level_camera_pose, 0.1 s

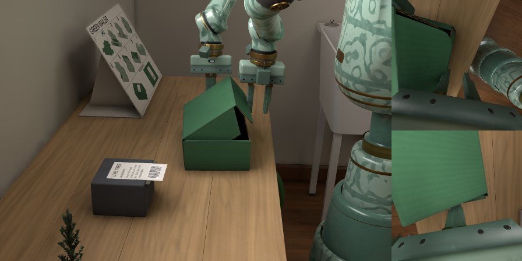R 43 502 1437, 0 98 -22, -100 -1 0, 0. L 162 490 1337, -5 100 1, 100 5 2, 30. Base. Camera 1391, 0 38 92, 100 0 0
R511626609500598478400499500000 L541623584495600501600505502030 B500500500

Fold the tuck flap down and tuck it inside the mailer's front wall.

R511627609500598479400500500000 L535626584495600501600505502030
